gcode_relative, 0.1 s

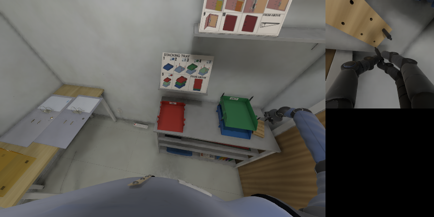R 856 -912 108, 40 -34 -85, 91 28 32, 0, tips 0 -12 175, 15 12 178, -15 3 175. Base. Camera 132 0 979, 62 10 -78, 15 -99 -1

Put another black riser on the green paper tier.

G91 G1 X-0.4 Y4.3 Z4.6 A0.1 B-0.2 C0.2 S0.4
